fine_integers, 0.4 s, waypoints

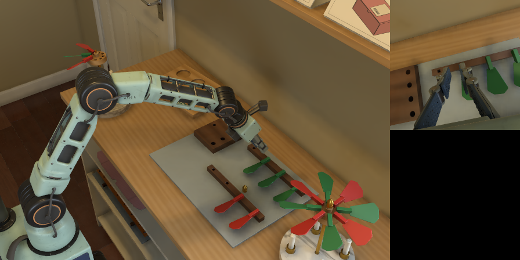R 691 -122 959, 52 0 -85, 1 -100 0, 22. Base. Camera -91 -937 2019, 41 62 -67, 83 -56 -2
69147,-12182,95925,30221,158,8543,2196,0,0,0

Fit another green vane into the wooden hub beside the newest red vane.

70150,-14171,94027,30176,149,8619,2195,-48,-17,1
